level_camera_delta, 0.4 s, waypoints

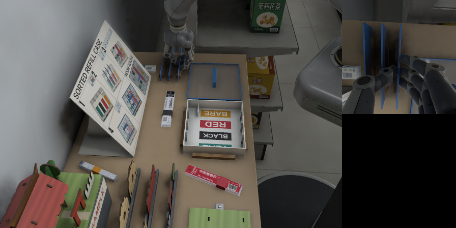R 0 851 1149, 2 99 17, 99 0 -10, 0, tips 0 -13 177, 30 10 179, 0 10 179, -30 10 179. Base. Camera 894, -3 71 70, 100 4 0

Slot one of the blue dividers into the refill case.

R500488500501501501499t500515493i500492496m500492497r500493496
